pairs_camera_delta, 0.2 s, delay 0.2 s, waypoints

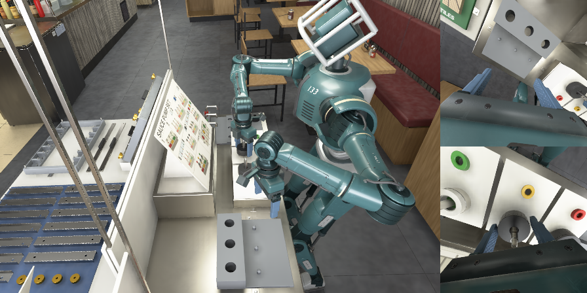R 98 11 1210, 6 79 61, 58 47 -67, 67. L 136 163 860, 6 79 61, -34 -55 76, 90. Base. Camera 913, -6 -79 -61

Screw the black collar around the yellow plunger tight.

R: position x=+1 y=+0 z=+1 rotation rx=-2.8 ry=-31.3 rz=-24.4 | L: position x=+0 y=+0 z=+0 rotation rx=-0.1 ry=-0.1 rz=+0.0 | base forward=+0 left=+0 turn_left=+0.0
